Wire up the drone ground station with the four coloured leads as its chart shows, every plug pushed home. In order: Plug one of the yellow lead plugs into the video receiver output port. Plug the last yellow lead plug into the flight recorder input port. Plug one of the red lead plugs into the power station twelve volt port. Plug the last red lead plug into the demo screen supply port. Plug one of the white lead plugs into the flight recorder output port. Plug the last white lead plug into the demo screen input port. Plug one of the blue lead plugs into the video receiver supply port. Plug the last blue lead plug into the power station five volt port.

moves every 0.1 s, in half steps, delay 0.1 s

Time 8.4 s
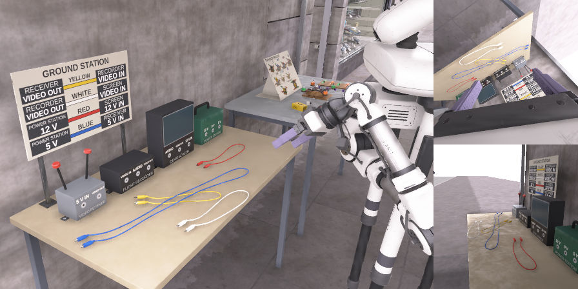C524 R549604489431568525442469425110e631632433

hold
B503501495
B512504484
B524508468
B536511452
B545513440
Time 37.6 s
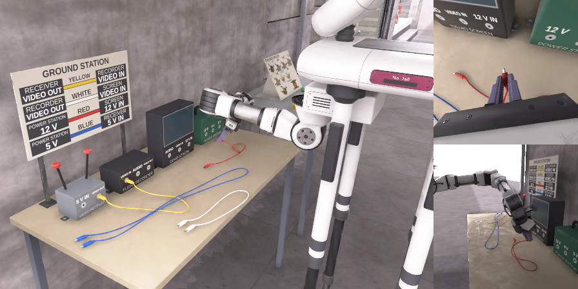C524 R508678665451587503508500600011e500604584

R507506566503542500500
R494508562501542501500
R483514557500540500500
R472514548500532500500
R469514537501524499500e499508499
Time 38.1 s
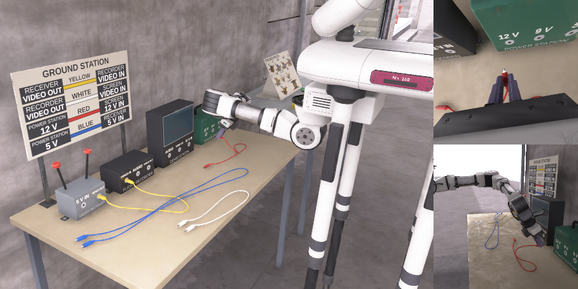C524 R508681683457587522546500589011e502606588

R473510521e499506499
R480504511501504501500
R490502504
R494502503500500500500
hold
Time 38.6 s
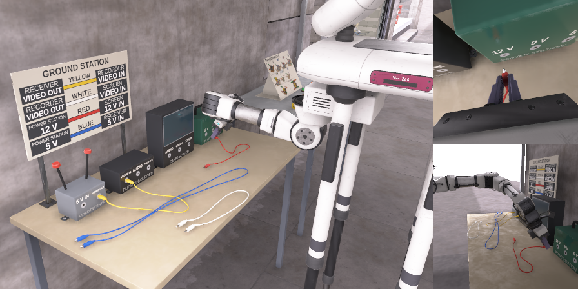C524 R503683687459587526553500585011e501608588

hold
hold
R494500511
R487500524
R483502525
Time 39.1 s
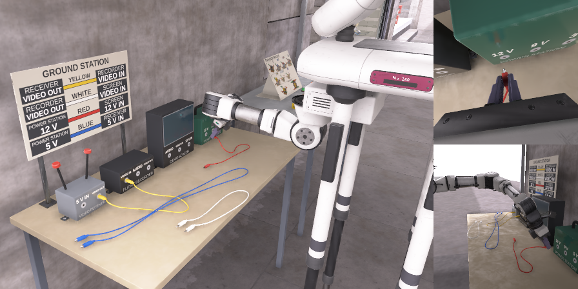C524 R502683688459587526553499585011e502608588

R484500518
R484500513
R483498511
R483500511
R483500511e504500507
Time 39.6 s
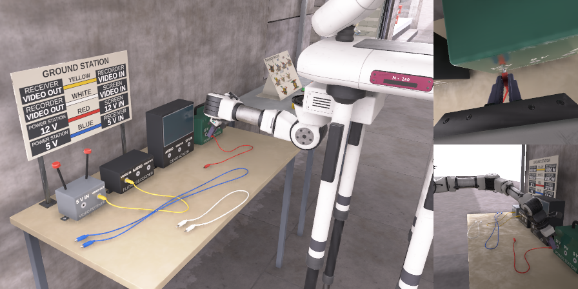C524 R498683693459588526553499585011e503610591

R480500511e504496507
R479500513
R480500511
R486500509
hold
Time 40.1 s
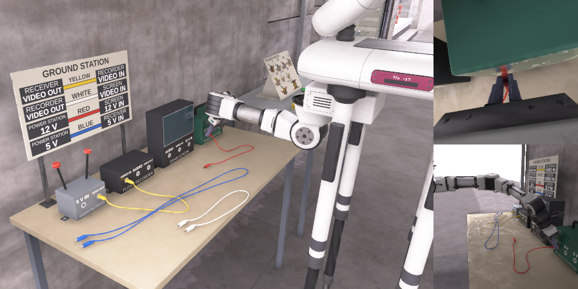C524 R496683694460588525553500585011e504610593

hold
R496500504
R504500499
hold
hold
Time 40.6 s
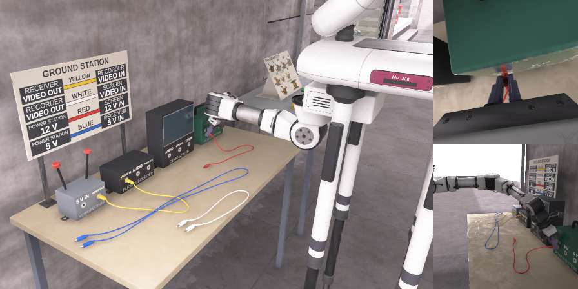C524 R496683694459587526553499585011e504610592

R504500499500500500523
hold
hold
hold
hold
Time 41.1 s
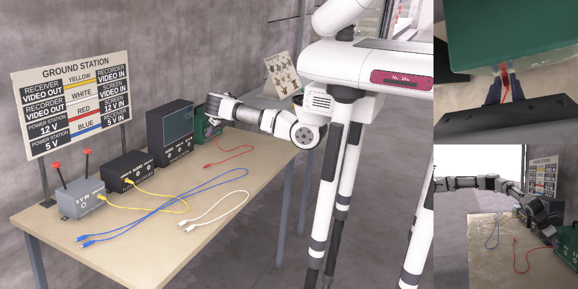C524 R496683694459587526553499585027e504610592

hold
R500496497
R510474490500494500500
R518454479500486500500
R517458463500476500500e497464489
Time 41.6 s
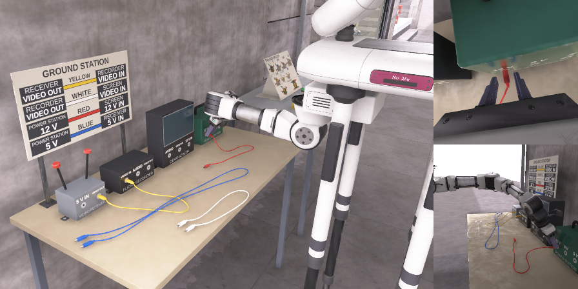C524 R498679692458587525550499586034e504609591

R507478448499466499500
R498494442499460499500
R497502441500458500500
R496506439500458500500
R496506439499460499500e491496483
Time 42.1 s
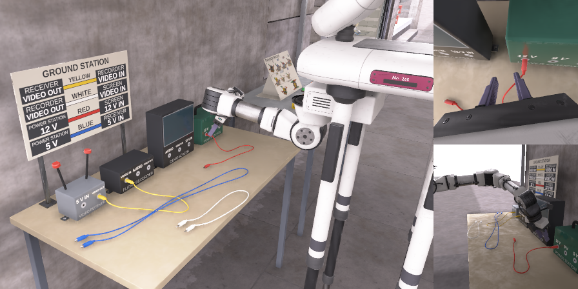C524 R499675679452587511520499598034e502604588

R496506439499460499500e493492484
R496506439500460500500
R497508438500460500500
R498508439499460499500
R497506441499458499500
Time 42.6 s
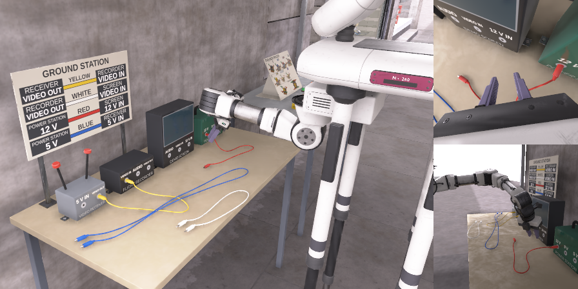C524 R498677662452587493484499599034e499603583

R497504441499458499500e490502479
R498504439500460500500e489500475
R498506439500460500500e489502475
R500508441499460499500e489508475
R498506439499460499500e489506472
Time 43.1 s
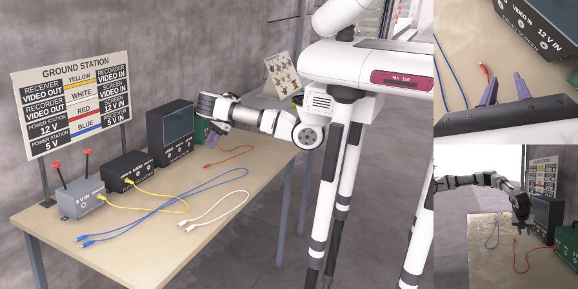C524 R497678647458588476450499586034e496605577

R500506441499460499500
R498508442500460500500
R498514451500464500500
R499518462499472499500e494500483
R499516479499484499500e500486497
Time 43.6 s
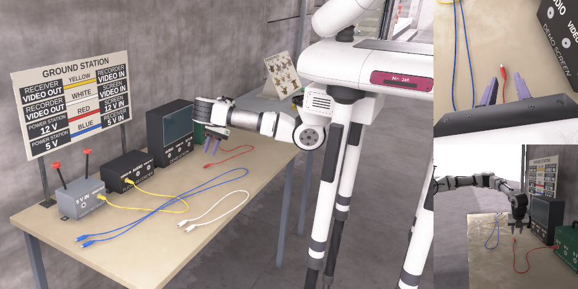C524 R497681632469588464424500565034e493607569

R499508493e503478503
R499504499500498500500e503486503
hold
hold
R501500501
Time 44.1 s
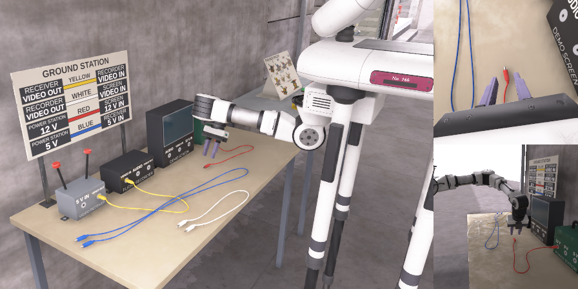C524 R496683631471588462420500560034e494604569

R500504500
R497522494
R494540489
R494546489
R494542492
R496532496
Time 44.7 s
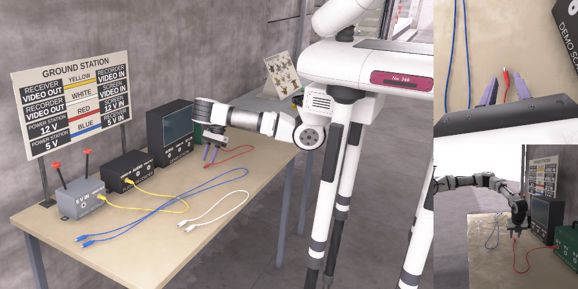C524 R496689629472588462420501560034e493608568

R499520499
R500510500
hold
R500506500500502500500
hold
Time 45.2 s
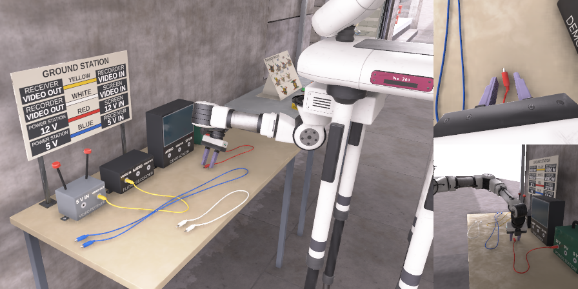C524 R495693628471588462420500560034e493611568

R499504499500500500466
hold
hold
hold
hold
hold
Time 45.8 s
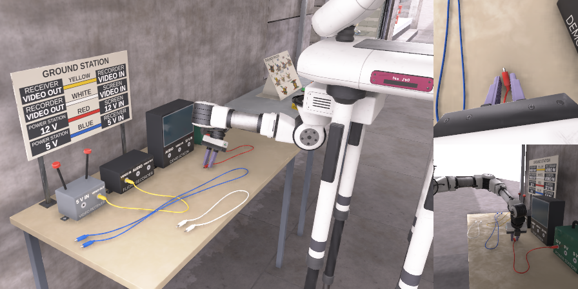C524 R496693628471588462421500561012e493611568

R497502500500502500500
R497486500500510500500e500482497
R497466503500518500500e500466492
R499458504500528500500
R497466506500536500500
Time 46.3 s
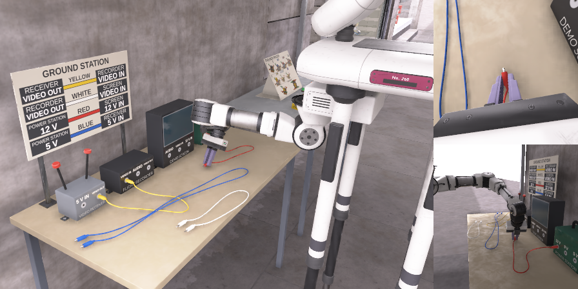C524 R495690629468588464425500566012e493607567

R496472510500540500500
R494474514500540500500
R496476518500540500500e503472494
R494480525500540500500
R496488530500540500500
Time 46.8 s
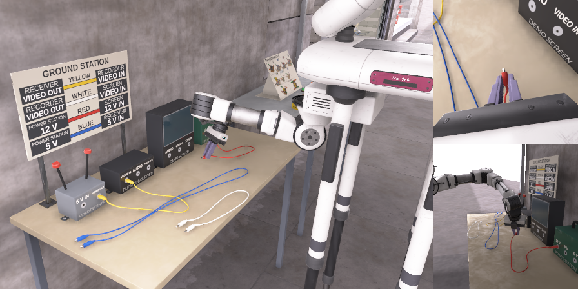C524 R494683631459588476448500586012e493601564

R496494533500540500500
R494496534500540500500
R494494534500540500500e501486496
R496494533500540500500
R497496534500540500500
